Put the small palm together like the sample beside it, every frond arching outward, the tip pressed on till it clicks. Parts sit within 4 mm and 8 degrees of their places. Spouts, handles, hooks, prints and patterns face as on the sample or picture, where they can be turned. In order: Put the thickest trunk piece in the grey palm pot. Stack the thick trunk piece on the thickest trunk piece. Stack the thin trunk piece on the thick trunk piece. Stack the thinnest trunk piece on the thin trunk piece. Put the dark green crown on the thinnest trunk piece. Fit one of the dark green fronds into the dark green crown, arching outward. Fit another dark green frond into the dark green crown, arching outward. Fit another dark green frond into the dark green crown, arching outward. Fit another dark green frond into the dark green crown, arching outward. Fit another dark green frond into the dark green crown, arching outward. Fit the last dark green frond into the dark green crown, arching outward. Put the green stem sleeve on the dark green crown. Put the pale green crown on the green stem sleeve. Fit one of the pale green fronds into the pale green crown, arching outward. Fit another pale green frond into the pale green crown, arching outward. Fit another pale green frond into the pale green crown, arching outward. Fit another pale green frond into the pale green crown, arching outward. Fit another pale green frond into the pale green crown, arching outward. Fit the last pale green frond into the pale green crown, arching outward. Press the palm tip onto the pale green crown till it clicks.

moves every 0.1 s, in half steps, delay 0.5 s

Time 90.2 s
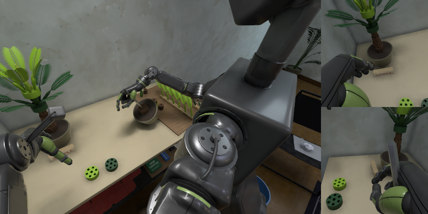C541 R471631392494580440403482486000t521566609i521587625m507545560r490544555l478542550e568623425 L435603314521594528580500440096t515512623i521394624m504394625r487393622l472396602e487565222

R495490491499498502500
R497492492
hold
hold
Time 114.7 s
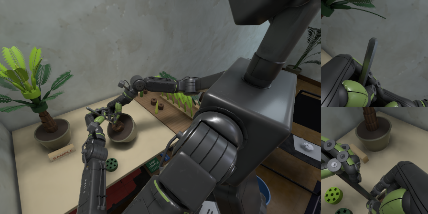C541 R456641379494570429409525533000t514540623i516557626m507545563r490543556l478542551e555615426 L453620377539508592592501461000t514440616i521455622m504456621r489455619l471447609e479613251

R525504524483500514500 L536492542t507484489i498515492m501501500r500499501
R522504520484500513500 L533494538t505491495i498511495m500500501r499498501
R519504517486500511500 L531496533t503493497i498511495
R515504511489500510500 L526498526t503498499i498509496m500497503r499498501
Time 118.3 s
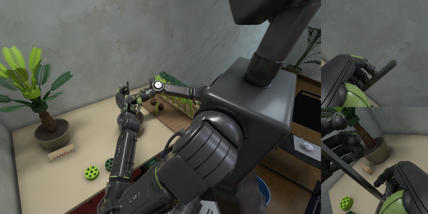C541 R472643400477536409404508527040t516509623i514584626m506543572r490540566l478539559e582627426 L477614405539508592592501461059t513493625i524418624m501419624r487419622l473412609e483628278

Rm499501504
hold
Rm499501505
hold
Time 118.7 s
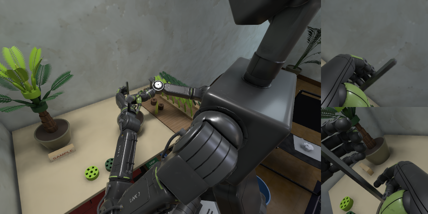C541 R472643400477536409404508528039t515510625i515584626m506543573r490540566l478539560e582627426 L477614405539508592592501461058t514490625i522417625m503416625r488416622l472414609e483628278

R502504486
L500498496
L497498492
Rm501500504 L493496482
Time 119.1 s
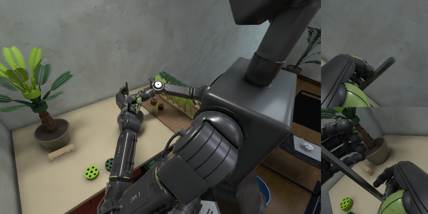C541 R472643400477536410404508528038t515510625i515583626m506543573r490540566l478539560e581627426 L477614405539508592592501461058t515489625i521417625m504417625r487416622l472415609e483628278

R503504488 L487496470
R504502500 L484496467
R506500511 L484496467
R507498518 L485494465
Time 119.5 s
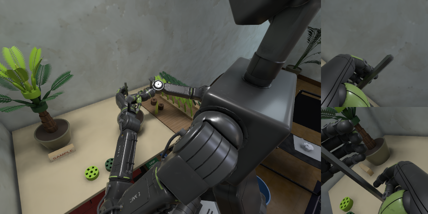C541 R472642400477536410404507528039t515510625i515583626m505543574r490540566l478539560e581627426 L477614405539508592592501461058t515489624i521417626m504417625r487416622l472415609e483628278

R506494522m500500502 L485494465
R506494522 L485496465
R508494523502498501500 L485496465
R513502530509498500500m499501501 L485496465
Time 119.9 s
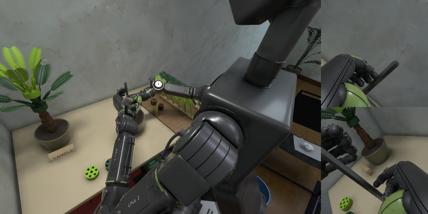C541 R472643401477536410404508527038t515510625i515583626m506543575r490540566l478539560e582626426 L474613401539508592592501461058t515489624i521417626m504417625r487416622l472415609e482626273

R522512544519496495500m500501498 L484500462
R529516554530494491500 L484510456
R533518560542492490500m500500498 L483520443
R533518560548492490500 L480532421
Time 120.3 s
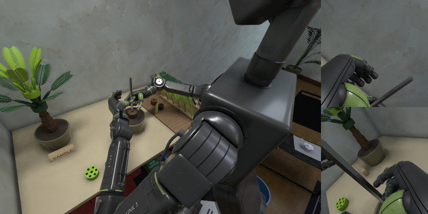C541 R474643408477536409404508527038t515510625i515583626m507543575r490540566l478539560e582625428 L471613394539508592592501461058t515489624i521417626m504417625r487416622l472415609e481623266

R532518557550490491500 L473538406
R532516557552490492500 L470542398
R531516559552490492500 L468544397
R532518557552492492500 L470544398e545474446
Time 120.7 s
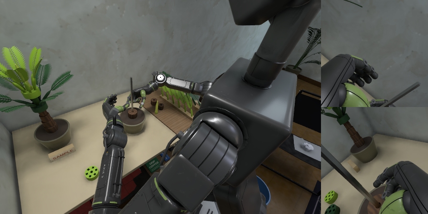C541 R478645417481548414404508525039t515510625i515583626m506544575r490540566l478539560e584621432 L467613385539508592592501461058t515489624i521417626m504417625r487416622l472415609e481619257

R534518558551492494500 L472542403e541478457
R536520557553490494500 L476538413e530478467
R534518556552490496500 L480528430e518482477
R535518555552490496500 L487518451e513488486
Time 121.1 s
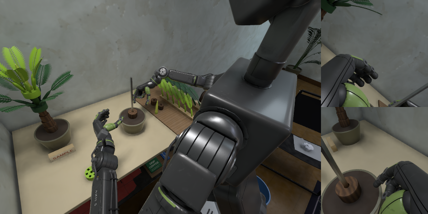C541 R485651431491577437402506521039t515510625i515583626m506544574r490540566l478539560e587614440 L461622366539508592592501461058t515489624i521417626m504417625r487416622l472415609e489612241

R539520552547492497500 L493510471e508494492
R540518548539494500500 L497504486e503498497
R536516542530494500500 L502500496e501500498
R530512532520496500500
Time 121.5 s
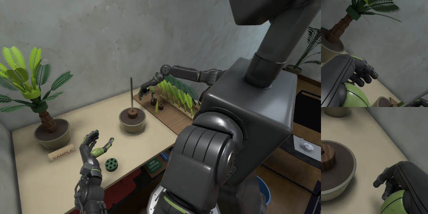C541 R493656446499596472401504516039t515510625i515583626m506544574r490540566l478539560e592609444 L455631345539508592592501461058t515489624i521417626m504417625r487416622l472415609e497606231

R522508520512498498500
R511502509
hold
hold
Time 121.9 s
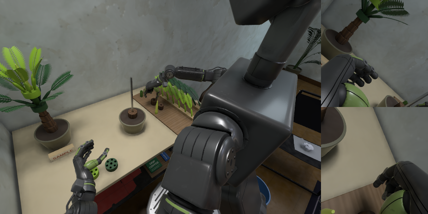C541 R500660458502600504401501512039t515510625i515583626m506544574r490540566l478539560e599607445 L453634337539508592592501461058t515489624i521417626m504417625r487416622l472415609e499605229

hold
hold
R501498498
L502498501
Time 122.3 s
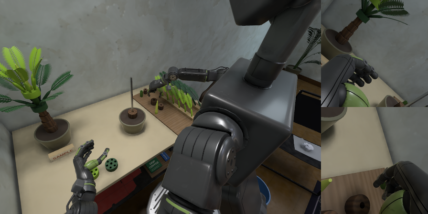C541 R505662464502598517400501509039t515510625i515583626m506544574r490540566l478539560e603606445 L453634337539508592592501461058t515489624i521417626m504417625r487416622l472415609e499605229

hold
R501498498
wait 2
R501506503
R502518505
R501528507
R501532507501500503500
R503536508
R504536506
